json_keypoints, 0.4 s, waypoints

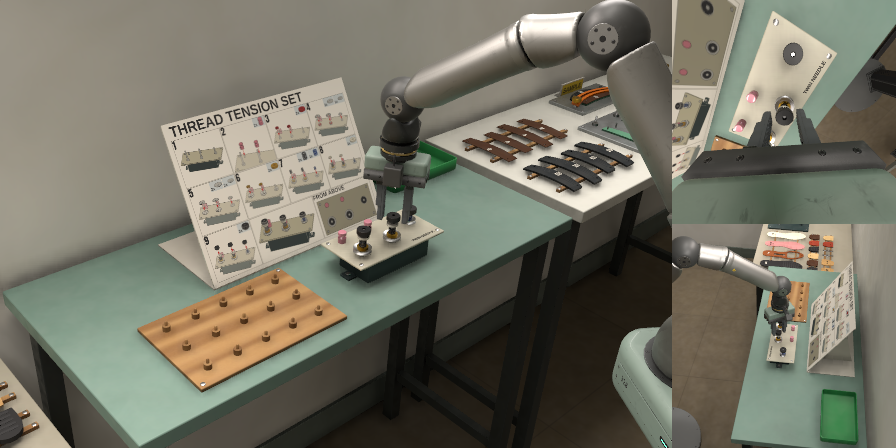R 443 -395 959, 0 0 -100, -92 40 0, 35. Base. Camera 745 866 1685, -13 -85 -50, -99 13 4
{"arm": {"points": [442.8, -395.5, 1079.4, 467.7, -406.2, 959.3, 417.3, -384.4, 959.4]}, "base": [0.0, 0.0, 0.000]}

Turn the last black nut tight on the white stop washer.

{"arm": {"points": [443.0, -395.4, 1079.2, 460.4, -389.8, 959.1, 424.2, -400.9, 959.3]}}
